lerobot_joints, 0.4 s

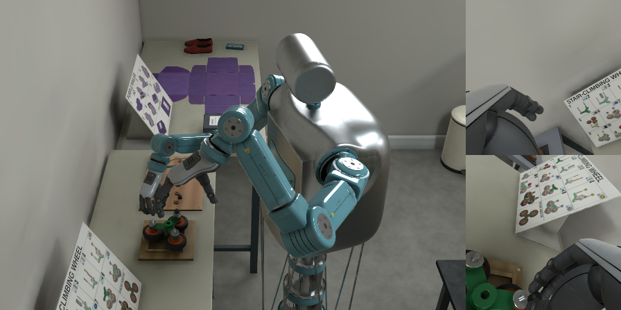R joints 19 30 -15 100 48 -75 -23, 468 -231 122, -1 -1 -100, 74 67 -1, 6, tips 15 34 125, 24 56 126, 6 55 125. L joints 105 50 -47 91 74 -113 32, 464 328 592, 0 0 -100, -100 0 0, 96, tips 15 12 123, 21 -106 124, 4 -106 125. Torso joints 456. Base. Camera 668 1327 1437, -24 -78 -58, -96 29 0
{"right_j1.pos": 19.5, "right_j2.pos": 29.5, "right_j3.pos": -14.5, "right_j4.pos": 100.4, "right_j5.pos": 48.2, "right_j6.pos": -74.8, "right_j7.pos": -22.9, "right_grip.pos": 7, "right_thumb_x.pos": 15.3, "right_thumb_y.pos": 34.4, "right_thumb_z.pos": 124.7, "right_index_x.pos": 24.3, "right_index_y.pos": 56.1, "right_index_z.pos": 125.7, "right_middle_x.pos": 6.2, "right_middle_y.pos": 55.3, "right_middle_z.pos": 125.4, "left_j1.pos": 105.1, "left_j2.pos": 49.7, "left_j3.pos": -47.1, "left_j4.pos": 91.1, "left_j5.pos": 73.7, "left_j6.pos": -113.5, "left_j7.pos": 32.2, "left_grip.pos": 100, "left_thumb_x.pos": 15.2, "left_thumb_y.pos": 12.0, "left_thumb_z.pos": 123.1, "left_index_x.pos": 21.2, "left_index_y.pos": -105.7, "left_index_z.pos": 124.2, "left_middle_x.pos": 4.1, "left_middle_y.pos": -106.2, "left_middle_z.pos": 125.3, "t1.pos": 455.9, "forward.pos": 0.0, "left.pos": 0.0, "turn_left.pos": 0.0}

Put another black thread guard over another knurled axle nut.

{"right_j1.pos": 20.3, "right_j2.pos": 28.5, "right_j3.pos": -15.5, "right_j4.pos": 99.6, "right_j5.pos": 47.5, "right_j6.pos": -74.1, "right_j7.pos": -23.1, "right_grip.pos": 0, "right_thumb_x.pos": 17.1, "right_thumb_y.pos": 48.5, "right_thumb_z.pos": 120.5, "right_index_x.pos": 22.3, "right_index_y.pos": 48.5, "right_index_z.pos": 122.8, "right_middle_x.pos": 6.3, "right_middle_y.pos": 49.4, "right_middle_z.pos": 122.7, "left_j1.pos": 105.1, "left_j2.pos": 49.7, "left_j3.pos": -47.1, "left_j4.pos": 91.1, "left_j5.pos": 73.8, "left_j6.pos": -113.4, "left_j7.pos": 32.2, "left_grip.pos": 100, "left_thumb_x.pos": 15.2, "left_thumb_y.pos": 12.0, "left_thumb_z.pos": 123.1, "left_index_x.pos": 21.2, "left_index_y.pos": -105.7, "left_index_z.pos": 124.2, "left_middle_x.pos": 4.1, "left_middle_y.pos": -106.2, "left_middle_z.pos": 125.3, "t1.pos": 455.9, "forward.pos": 0.0, "left.pos": -0.1, "turn_left.pos": 0.0}
